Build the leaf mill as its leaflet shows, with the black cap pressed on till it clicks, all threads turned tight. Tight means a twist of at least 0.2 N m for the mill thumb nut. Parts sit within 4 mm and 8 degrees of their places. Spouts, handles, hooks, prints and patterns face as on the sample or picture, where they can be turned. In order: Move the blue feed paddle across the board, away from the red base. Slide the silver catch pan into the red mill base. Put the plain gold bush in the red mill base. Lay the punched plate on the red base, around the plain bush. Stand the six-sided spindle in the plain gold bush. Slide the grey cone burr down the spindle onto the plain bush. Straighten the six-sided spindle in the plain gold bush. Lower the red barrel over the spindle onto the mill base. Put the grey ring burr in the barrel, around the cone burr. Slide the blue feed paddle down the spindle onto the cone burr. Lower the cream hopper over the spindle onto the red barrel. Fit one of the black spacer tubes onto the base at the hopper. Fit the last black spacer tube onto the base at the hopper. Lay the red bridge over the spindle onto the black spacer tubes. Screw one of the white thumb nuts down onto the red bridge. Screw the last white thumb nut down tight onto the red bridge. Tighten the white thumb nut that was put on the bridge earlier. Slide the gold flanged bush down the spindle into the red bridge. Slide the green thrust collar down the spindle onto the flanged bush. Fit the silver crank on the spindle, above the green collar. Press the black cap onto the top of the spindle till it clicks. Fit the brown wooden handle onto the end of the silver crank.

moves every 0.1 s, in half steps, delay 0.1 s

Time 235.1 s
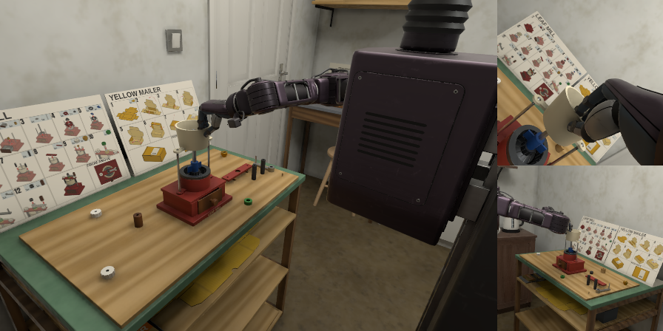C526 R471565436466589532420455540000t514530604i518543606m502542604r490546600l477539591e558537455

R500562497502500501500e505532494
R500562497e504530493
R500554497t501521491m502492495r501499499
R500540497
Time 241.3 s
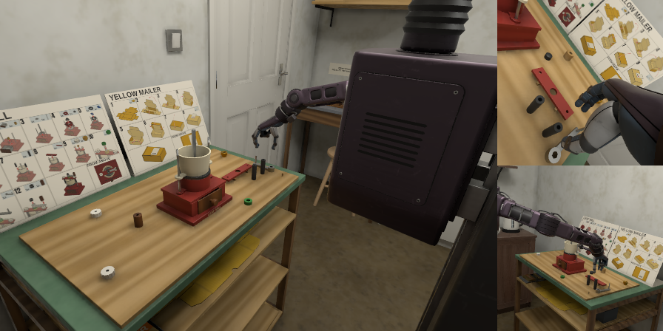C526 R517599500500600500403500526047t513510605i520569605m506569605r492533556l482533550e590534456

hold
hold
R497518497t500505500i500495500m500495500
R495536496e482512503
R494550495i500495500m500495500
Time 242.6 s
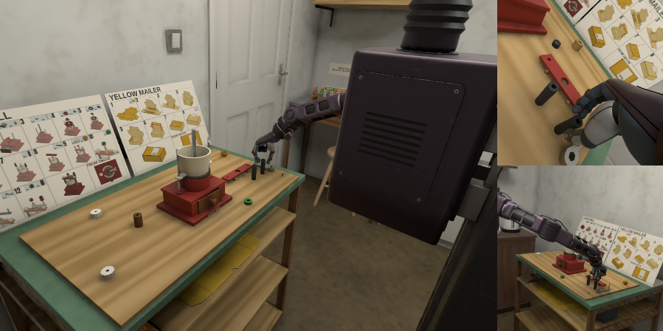C526 R516613499500600500403500526022t513521605i520555605m505555605r492533556l482533550e584541456

Rt500505500i500494500m500495500
Rt500505500i500494500m500495500
Rt500501500i500494500m500495500
Rt500504499i500498499m500499499
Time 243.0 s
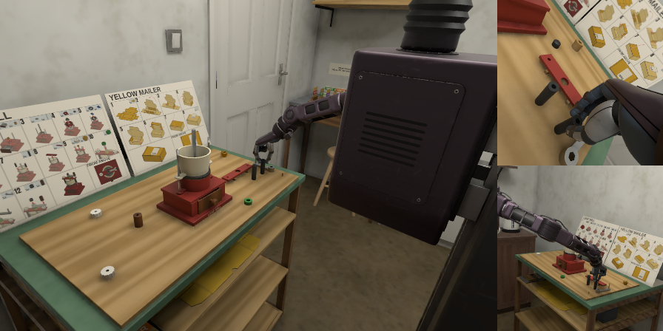C526 R516613499500600500403500526012t513525605i520549606m506550606r492533556l482533550e584541456

Rt501509497i499497498m500498498r500500499l500500499
Rt501514496i499497498m499496498r500500497l500500498
Rt501514496i499495498m499494498l501500498
Ri498493498m499494497l501500498
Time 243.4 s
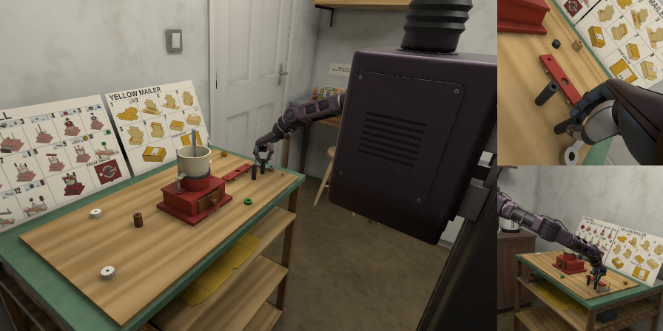C526 R516613499500600500403500526009t513527604i520548605m505550605r492533554l482533549e584541456

Rm500493497r500500498l501500498
Rr500500498
R500486497m500494497r500500498l500500498
R500464497
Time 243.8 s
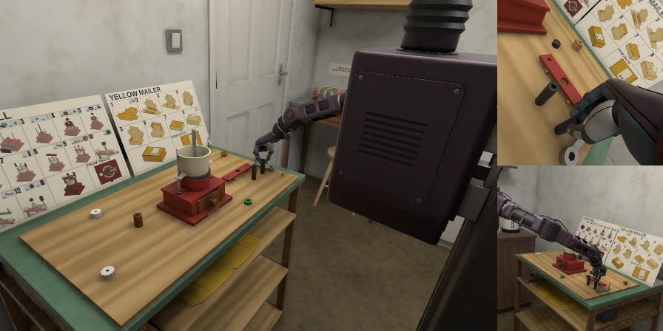C526 R516613499500600500403500526009t513527604i520548606m505549605r492533552l483533547e584541456

R494438492500502500500r500500498l500500498
R483418480500506500500
R465412464500508500500
R449414448500512500500t500512496r500501499l500501499
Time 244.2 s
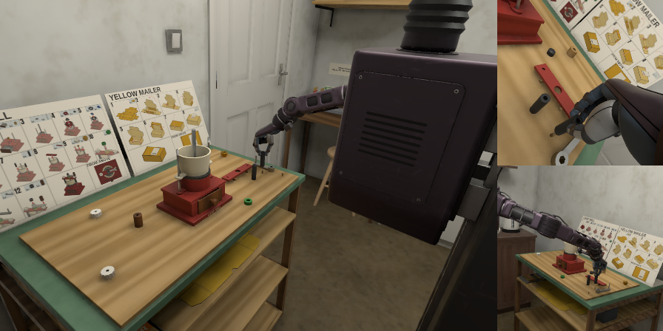C526 R515602498500600500404500527009t513527604i520548606m505549605r492533549l482533545e587535456

R439420439500514500500e492456506
R434424435500516500500
R431426436498516499500r499501499l500501499
R431428436497516500500
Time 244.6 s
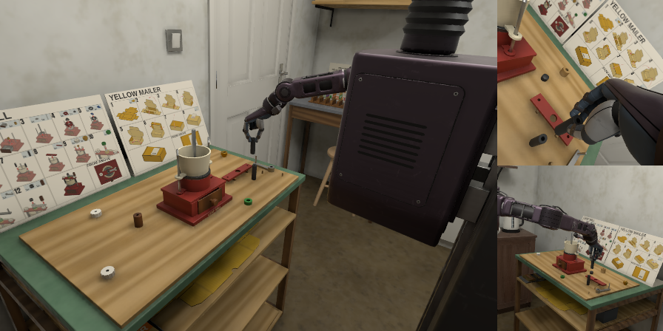C526 R504586488500600501407500536009t512527604i520548606m505549605r492534549l482534544e586526457

R433430434499514502500
R433432434500514500500
R431430433500514500500r500501499
R431432433500514500500e436464498
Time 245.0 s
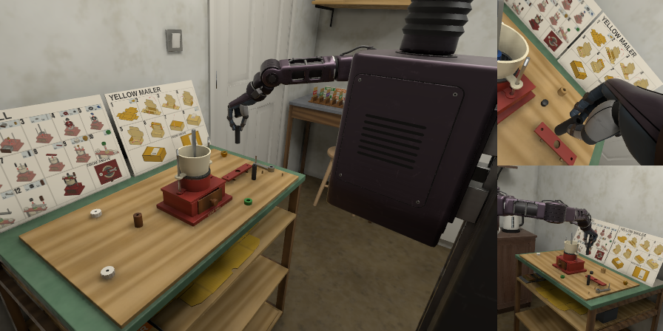C526 R490572475500600500411500545009t512527604i520548606m505549605r491535548l482535543e578521458

R431436433500514500500e431462494
R434442435500514500500e430464490
R443456443500512500500e437474488
R459472459500508500500
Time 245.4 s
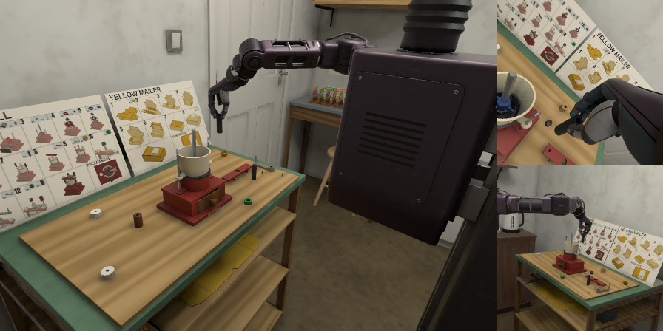C526 R477560462500600500416500554009t512527604i520548606m505549605r491536547l482535543e564514457

R476488476
R489494488500502500500
hold
hold
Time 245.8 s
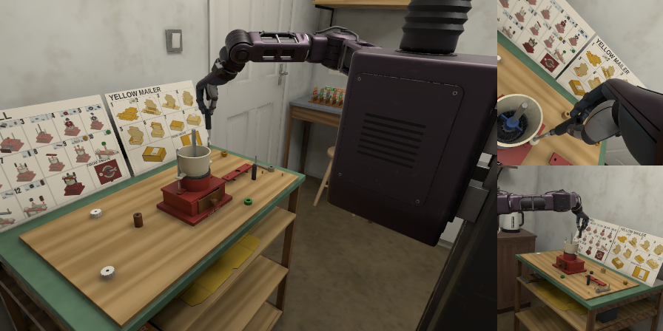C526 R470556457500600500418500557009t512527604i520548606m505549605r491536547l482535543e557512455

hold
Ri499493497m500495498r500499502
hold
hold
Ri499494498r500499502
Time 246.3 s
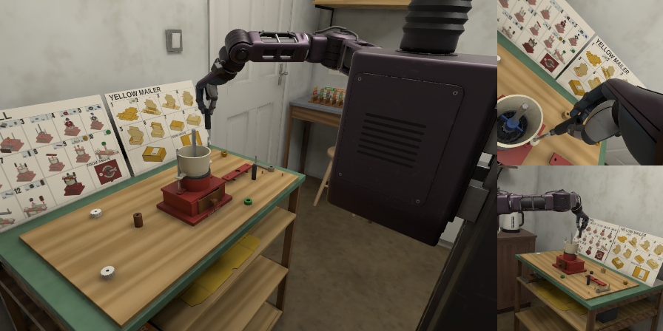C526 R470556457500600500418500557008t512527604i520548605m505549605r492535548l482535543e557512455

hold
hold
hold
hold
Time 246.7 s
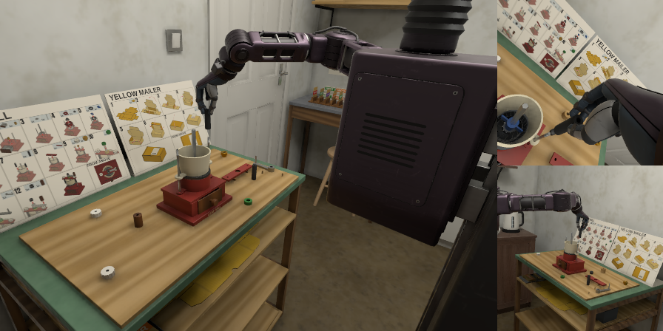C526 R470556457500600500418500557008t512528604i520548605m505549605r492534550l482535543e557512455

hold
R503510490502500504500
R506522484503500505500
R506526484
R502520491502500501500
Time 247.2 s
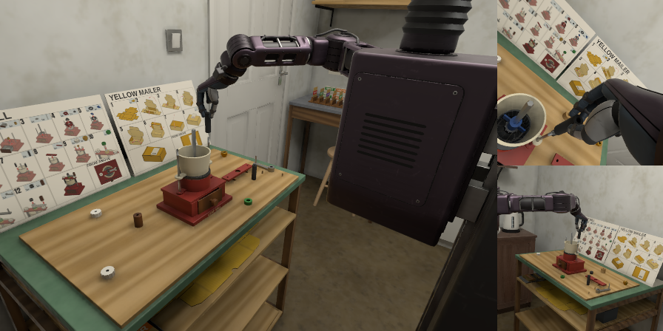C526 R471559455498600501418497557008t512528604i520548605m505549605r492534550l482535543e558513456

R501516496
R500514497
R500512497
R500510497
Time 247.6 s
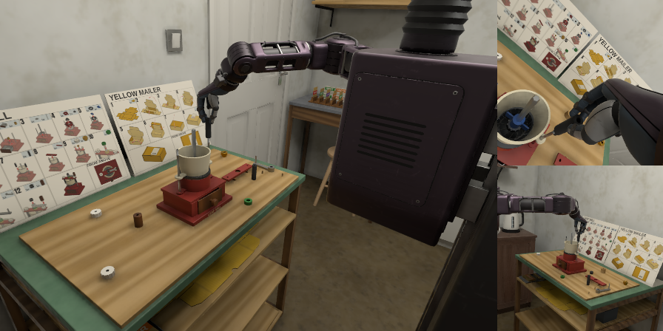C526 R471563455497600502418497557008t512528604i520548605m505549605r492534550l482535543e558515456

hold
hold
hold
R501518496
R501540496503500500500
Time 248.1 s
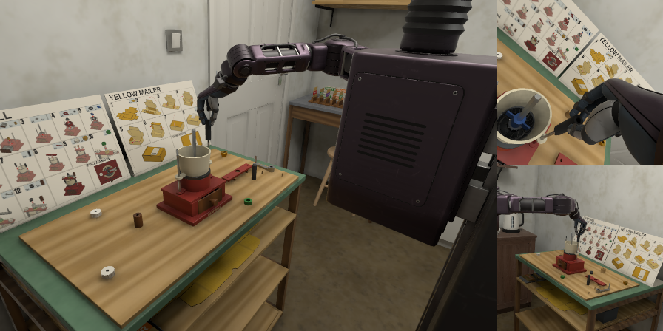C526 R471564455498600502418497557008t512528604i520548605m505549605r492534550l482535543e558516456

R501556498
R500560497e497522500
R500558497e496524502
R501550496502500501500e496522499
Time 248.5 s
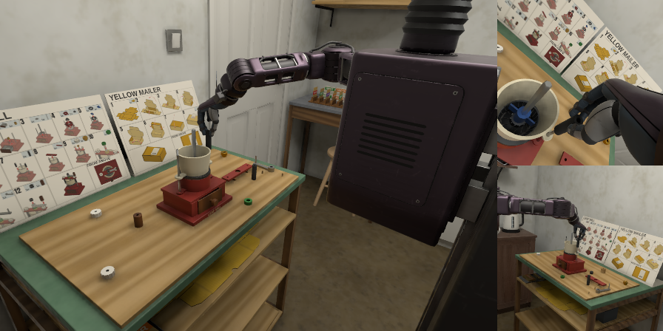C526 R471573455498600503418497557008t512528604i520548605m505549605r492534550l482535543e557520456

R501536496e496518499
R500522497e496514499
R500508497
hold
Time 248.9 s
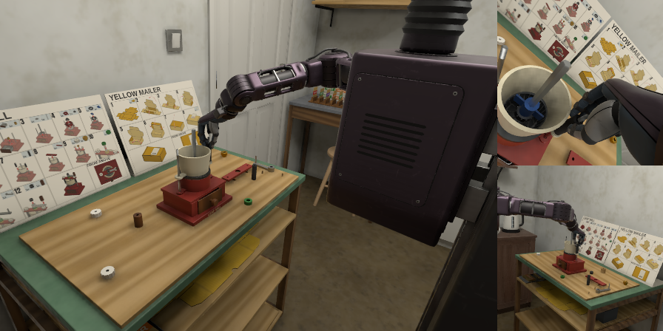C526 R471581455497600503418496557008t512528604i520548605m505549605r492534550l482535543e556524456

hold
hold
R500500497t500506498i499497499m500497499
Rt500499500i500499500m500499500
Rt500498500i500502500m500502500
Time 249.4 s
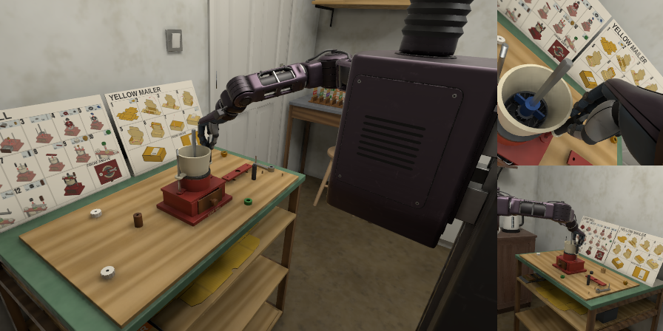C526 R471582455497600503418496557009t512527604i520548605m505550605r492534550l482535543e556524456

Rt500496500i500504500m500504500
Rt500493500i500511500m500509500r500500501l500500501
Rt501494500i500510500m500508500r500500503l500499503
Rt501497500i500506500r500500503
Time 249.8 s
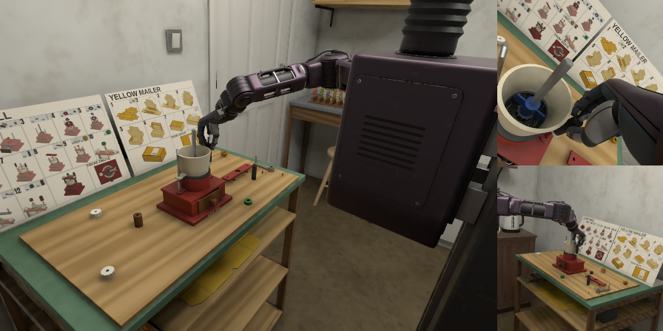C526 R471582455497600503418496557018t512523604i520553606m505554606r492534550l482535543e556525456

Rm500501500r500501503l501499504
Rr500500502
Rr500500502l500499503
R501492498l500499502
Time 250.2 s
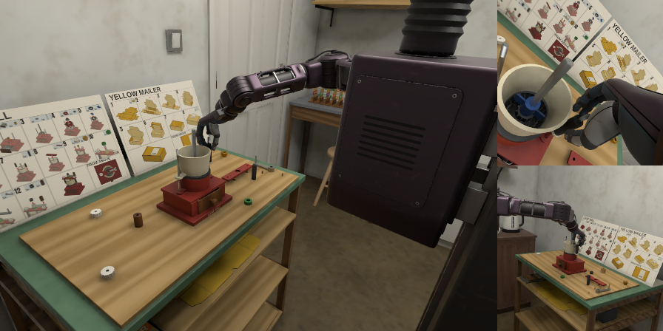C526 R471582455497600503418496557026t513520604i520559606m505559606r492534554l482534548e556525456

R501478498
R501462496
R501448496
R500438497
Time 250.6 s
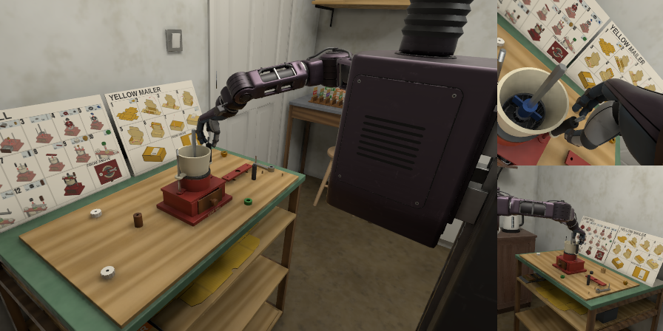C526 R471578455497600503418496557026t513520604i520559606m505558606r492534555l482533550e557523456

R500432497501500498500
R500438497
R500452497
R500472497
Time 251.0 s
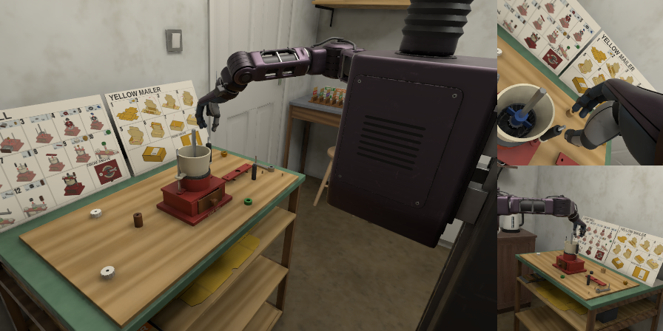C526 R471566455498600504418496557026t513520604i520559606m505558606r492534555l482533550e558517456

R500486497
hold
hold
hold
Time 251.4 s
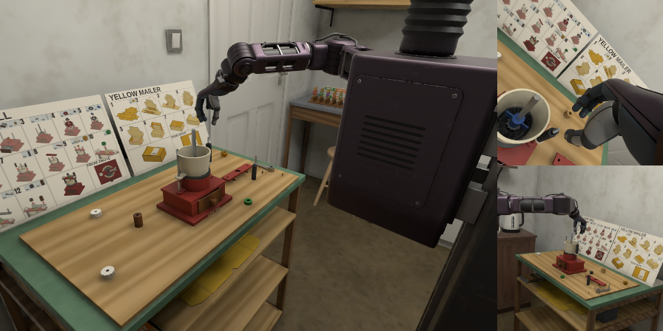C526 R471562455498600504418496557026t513520604i520559606m505558606r492534555l482533550e558515456

R515504510500496500500t500490500i499510500m500511500e520494504
R532512525500492500500e540500508
R551526542498488499500
R563544552498484499500
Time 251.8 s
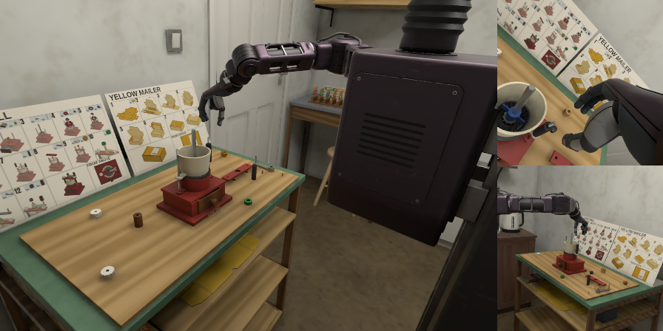C526 R474563457498600504417496555040t513513605i520566606m505566606r492534555l482533550e561515457

R568554559498482499500
R570560560498480499500
R570562557498480499500
R568562556498482499500
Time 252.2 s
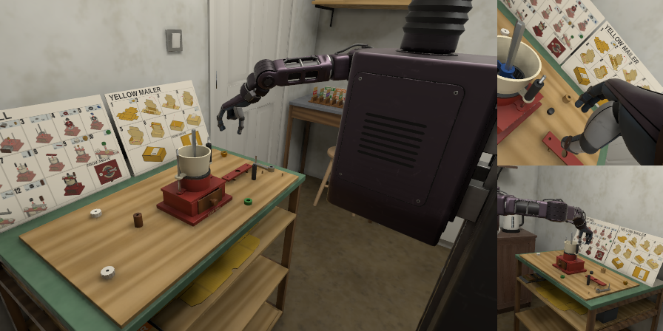C526 R489575470498600502410498543046t513510604i520569606m505569606r492534555l482533550e576521458

R565564556498482499500
R564566555498480499500
R559568551501482498500e528520495
R552564544501484498500e517518496
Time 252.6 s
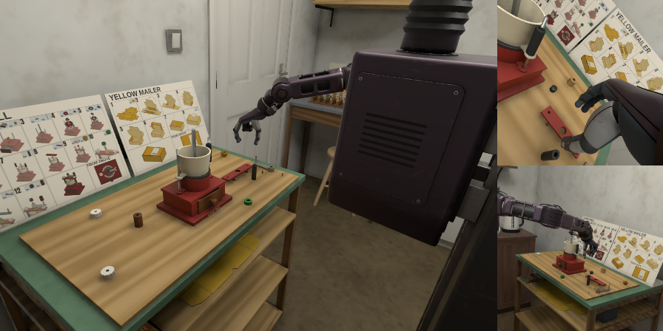C526 R502588482499600500405499531047t513510604i520569606m505569606r492534555l482533550e586526457

R532552527501488498500
R514540512
R503522500
hold
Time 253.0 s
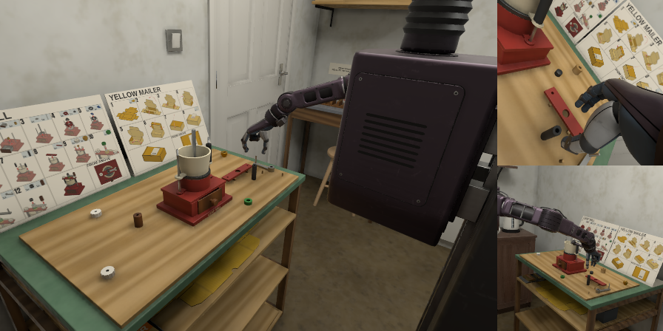C526 R508599487500600500403500525047t513510604i520569606m505569606r492534555l482533550e587530457

R500498497500500500500
R500498497
hold
hold
R500518497t500506500i500495500m500495500
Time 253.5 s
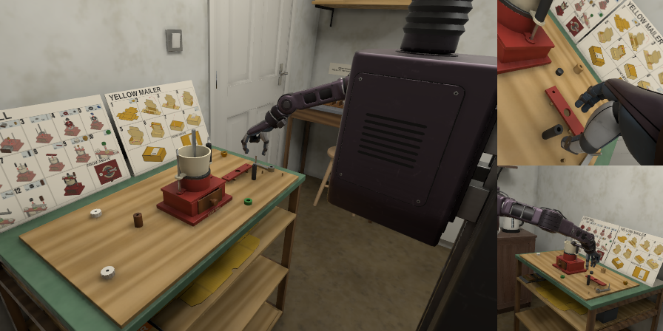C526 R508599487500600500403500525047t513510604i520569606m505569606r492534555l482533550e587530457

R500538497
R500552497i500495500m500495500
R500550497t500504500i500494500m500494500
R500544497t500504500i500494500m500494500
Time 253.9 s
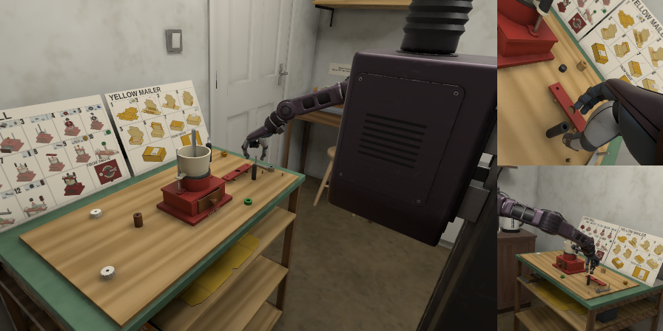C526 R508605487500600500403500525037t513515604i520564606m505565606r492534555l482533550e585533457

R500534497t500504500i500494500m500494500
R500520497t500504500i500494500m500494500
Rt500504500i500494500m500494500
Rt500504500i500494500m500494500
